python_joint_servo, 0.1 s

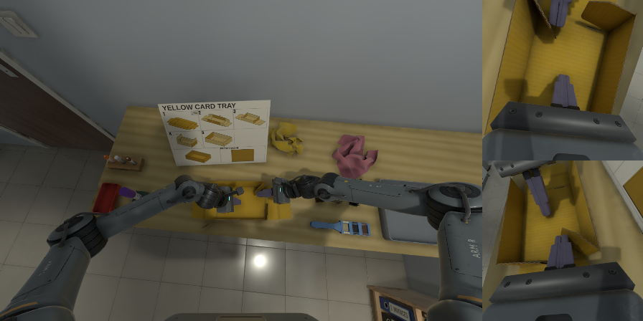R joints 60 43 -118 91 -8 16 -138, 378 -84 814, 0 76 -65, 100 0 0, 0. L joints 32 33 -73 96 -47 -28 -144, 346 17 799, 4 -47 -88, -100 -7 -1, 0. Torso joints 522. Base. Head 0 69. Camera 216 0 1629, 36 0 -93, 0 -100 0
right.servo_j([1.053, 0.747, -2.063, 1.586, -0.133, 0.274, -2.411])
right.gripper.move(0.000)
left.servo_j([0.554, 0.568, -1.278, 1.676, -0.816, -0.483, -2.518])
left.gripper.move(0.000)
torso.move(0.522)
base.move(0.000, 0.000, 0.000)
head.move(-0.001, 1.200)

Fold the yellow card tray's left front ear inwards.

right.servo_j([1.043, 0.658, -2.035, 1.509, -0.145, 0.272, -2.376])
right.gripper.move(0.015)
left.servo_j([0.546, 0.563, -1.282, 1.666, -0.806, -0.482, -2.524])
